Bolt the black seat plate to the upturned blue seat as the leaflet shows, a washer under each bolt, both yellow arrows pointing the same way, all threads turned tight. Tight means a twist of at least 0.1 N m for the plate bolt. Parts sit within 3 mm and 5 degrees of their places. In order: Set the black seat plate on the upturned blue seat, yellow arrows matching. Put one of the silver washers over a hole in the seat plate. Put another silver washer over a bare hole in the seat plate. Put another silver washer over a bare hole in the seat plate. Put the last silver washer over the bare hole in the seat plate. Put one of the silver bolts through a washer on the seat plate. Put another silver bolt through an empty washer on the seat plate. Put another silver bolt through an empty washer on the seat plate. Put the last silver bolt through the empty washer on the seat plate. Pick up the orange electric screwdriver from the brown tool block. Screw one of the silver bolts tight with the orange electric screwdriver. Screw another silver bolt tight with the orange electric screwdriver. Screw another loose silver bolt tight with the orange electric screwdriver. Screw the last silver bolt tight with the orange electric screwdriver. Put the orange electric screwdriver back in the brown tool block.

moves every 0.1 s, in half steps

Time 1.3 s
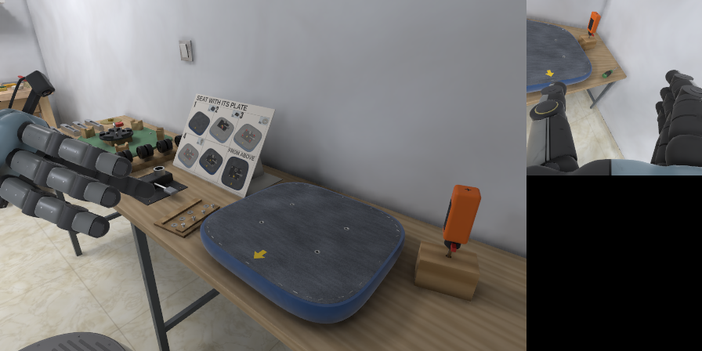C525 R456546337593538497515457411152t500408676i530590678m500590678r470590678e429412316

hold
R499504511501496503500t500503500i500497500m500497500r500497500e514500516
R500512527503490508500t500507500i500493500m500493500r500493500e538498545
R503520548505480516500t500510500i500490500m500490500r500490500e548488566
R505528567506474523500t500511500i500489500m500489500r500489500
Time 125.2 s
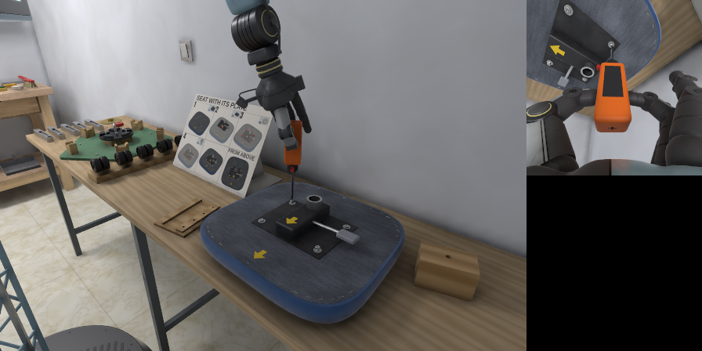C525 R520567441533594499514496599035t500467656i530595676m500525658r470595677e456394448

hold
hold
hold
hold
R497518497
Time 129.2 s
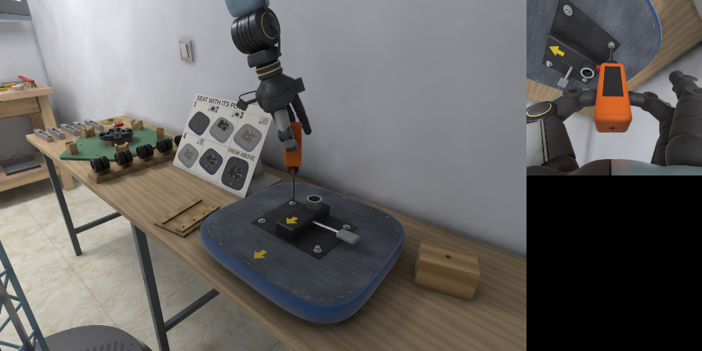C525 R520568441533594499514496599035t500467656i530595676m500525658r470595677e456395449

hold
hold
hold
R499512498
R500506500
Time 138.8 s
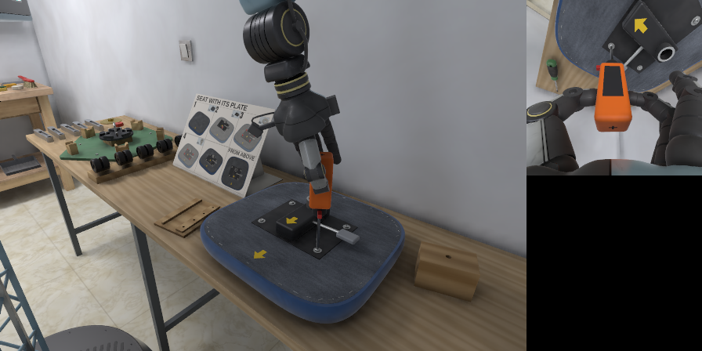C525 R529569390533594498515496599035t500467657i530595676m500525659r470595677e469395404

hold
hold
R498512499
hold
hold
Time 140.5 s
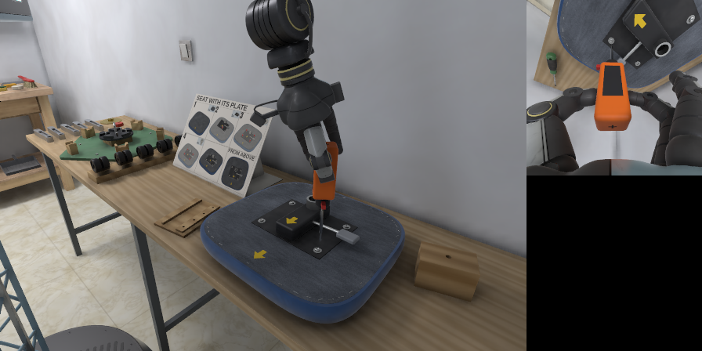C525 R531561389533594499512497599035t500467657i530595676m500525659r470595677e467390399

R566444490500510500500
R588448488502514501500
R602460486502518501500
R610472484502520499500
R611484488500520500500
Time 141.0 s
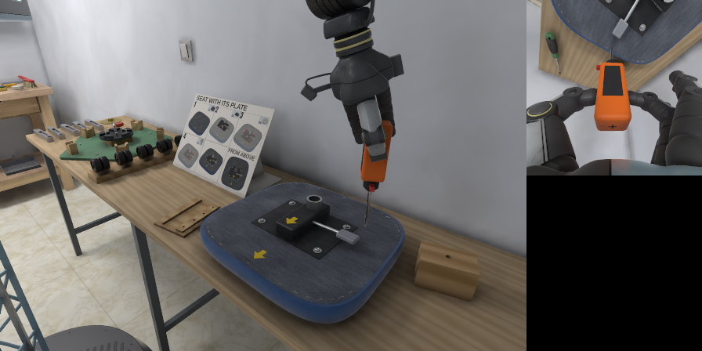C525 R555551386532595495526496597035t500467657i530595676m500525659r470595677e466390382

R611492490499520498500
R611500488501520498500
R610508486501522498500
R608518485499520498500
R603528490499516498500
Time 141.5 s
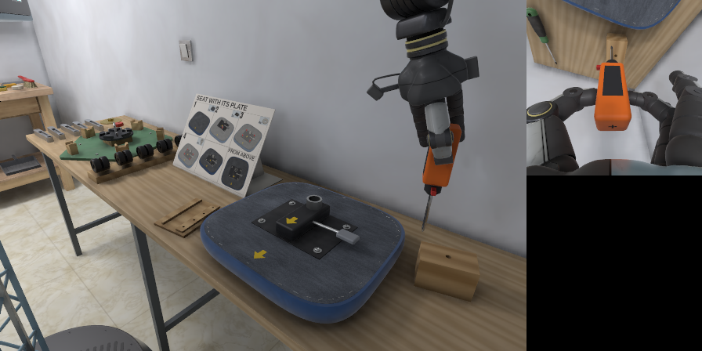C525 R580553382530595491542496591035t500467657i530595676m500525659r470595677e474410379

R585536491499512498500
R564538492
R539532498499502496500
R521524500
R509512502
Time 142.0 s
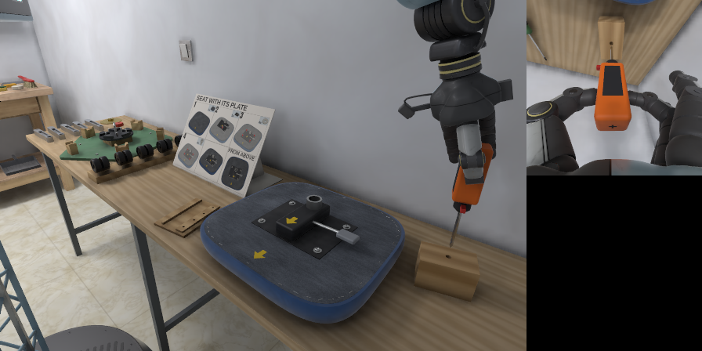C525 R595562380530595489547496588035t500467657i530595676m500525659r470595677e479430381

hold
hold
hold
hold
hold
R500508500500498500500
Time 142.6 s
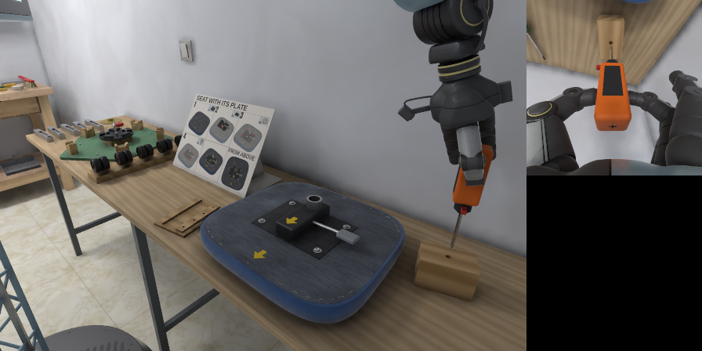C525 R596562380531594488547495588035t500467657i530595676m500525659r470595677e479431381

R498518501500496500500
R498538501498496501500
R500548500498496501500
R498558501
R499558498
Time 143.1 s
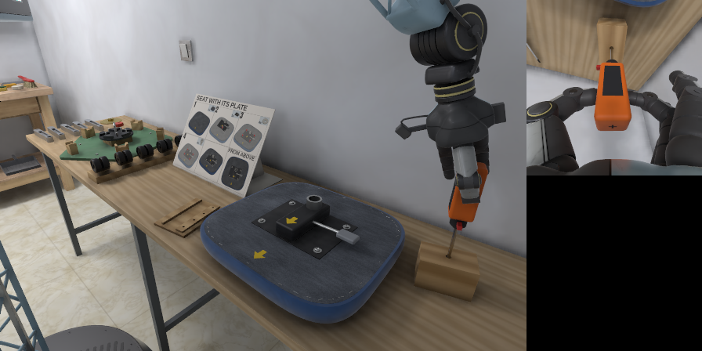C525 R596572380531594489544496590035t500467657i530595676m500525659r470595677e480440381

R498554499
R498548501
R501532502
R498518501
R500502500
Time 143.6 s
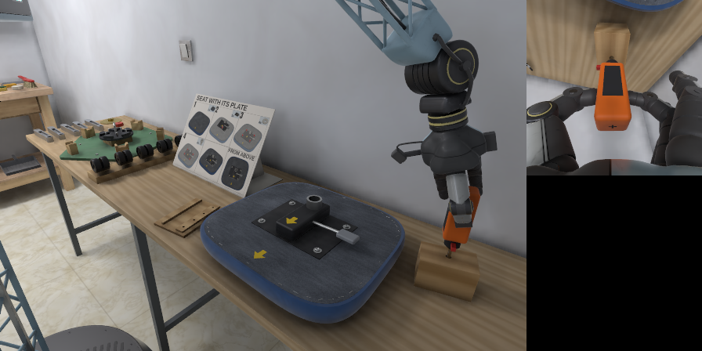C525 R596583380531594489544496590035t500467657i530595676m500525659r470595677e481449382

hold
hold
hold
R500500500t500510496m500483493
Rt500500501m500499500
Rt500499500m500500501
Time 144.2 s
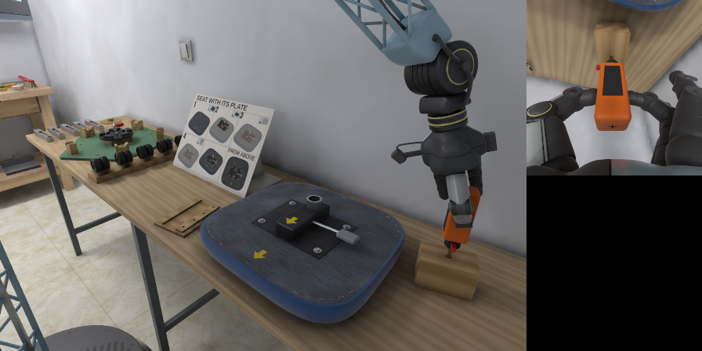C525 R596583380531594489544496590036t500466658i530595676m500525660r470595677e481449382

hold
Rt500499499m500500499
Rm500500499
Rt500496500i500502499m500504499r500502499
Rt500494504i500515492m500510501r500515491
Ri500520489m500511502r500517491
Rt500498504m500506502r500517490
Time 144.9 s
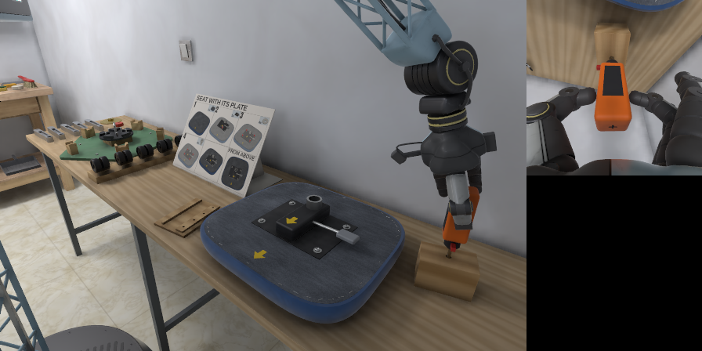C525 R596583380531594489544496590051t500460660i530606670m500534661r470606671e481450382

Rt500502500i500515490r500516489
Rt500503498i500512491m500499500r500512490
Rt500503498r500511491
Ri500505495r500505496
Rr500505496
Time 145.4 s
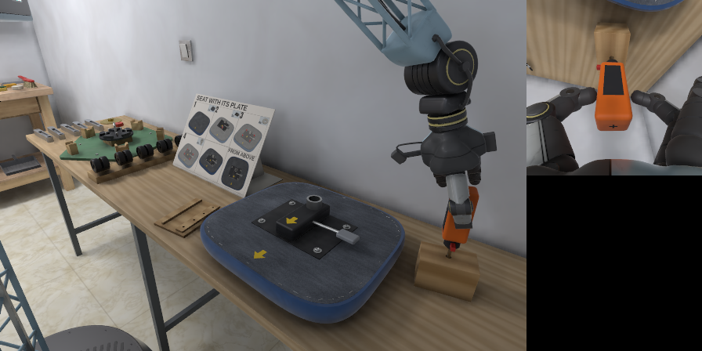C525 R596583380531594489544496590051t500462660i530623658m500536661r470622660e481450382

hold
Ri500505496
R496492501t500496506i500505496m500503506
R489480505t500495508m500504508r500502498
R480462510
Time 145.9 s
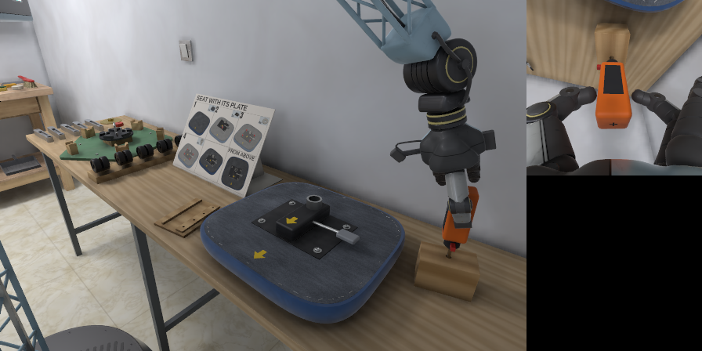C525 R595582381531594489544496590056t500459663i530624658m500539666r470623659e481447383

R469446515
R453434517e488396493
R433432519
R414438518
R402450519
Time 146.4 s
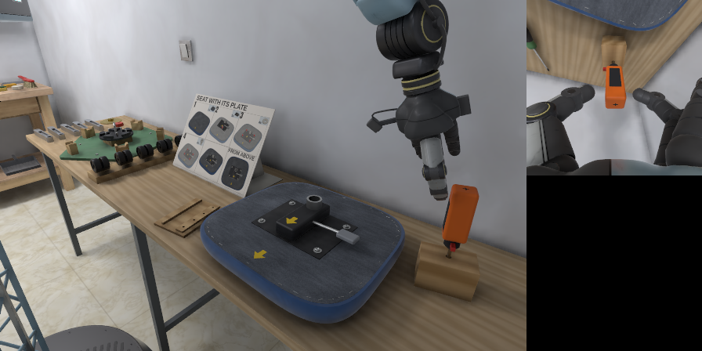C525 R581567385532594489544496590060t500457668i530625657m500540669r470623659e478420384

R401462517
R408470511
R422476509
R438482507
R458488505
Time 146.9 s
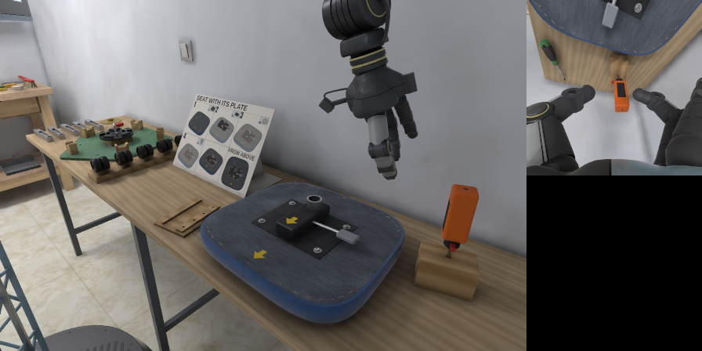C525 R560559388532594489544496590059t500457667i530625657m500540669r470623659e471399392

hold
hold
hold
R501500502
hold
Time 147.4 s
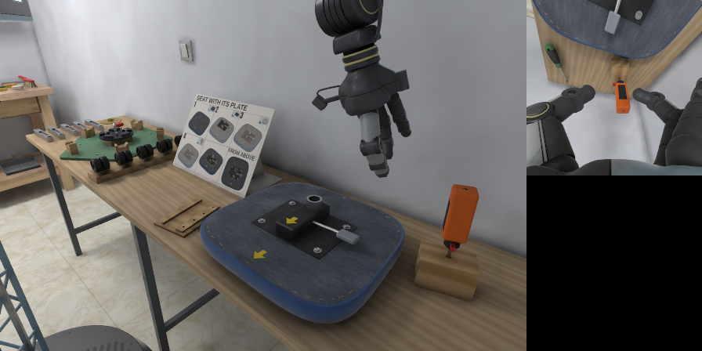C525 R557558389531594489544496590059t500457667i530625657m500540669r470623659e470397393

hold
R498500501
hold
hold
hold
hold
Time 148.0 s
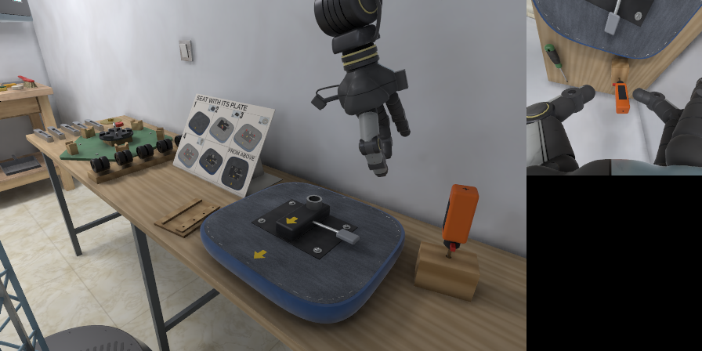C525 R557558389531594489544496590059t500457667i530625657m500540669r470623659e470397393

hold
hold
hold
hold
hold
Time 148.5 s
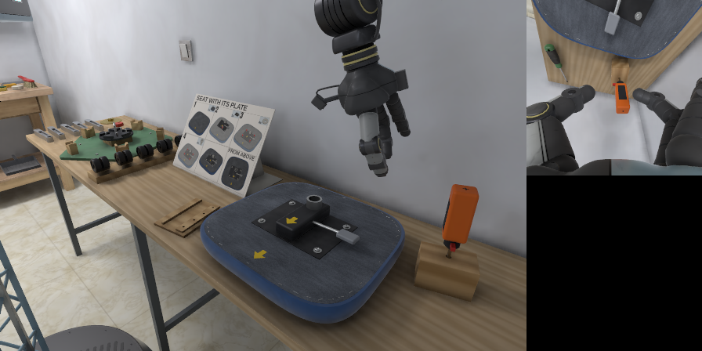C525 R557558389531594489544496590059t500457667i530625657m500540669r470623659e470397393

done
